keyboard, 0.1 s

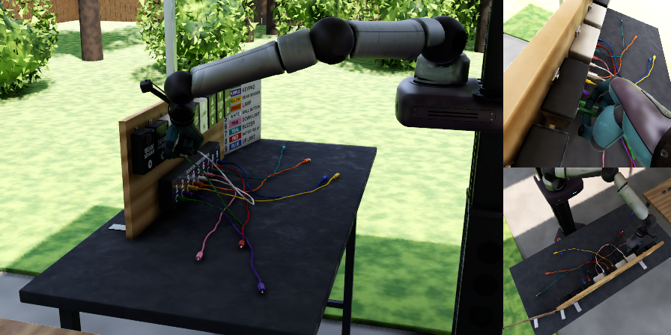R -202 472 1525, -35 94 -1, 37 14 92, 1, tips 17 35 106, 20 56 108, 7 45 63, -10 43 56, -22 42 51. Base. Camera 645, 0 31 95, 100 0 0

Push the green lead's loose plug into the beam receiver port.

> a1 x1 thumb 1 3 -1 index 0 -2 -1
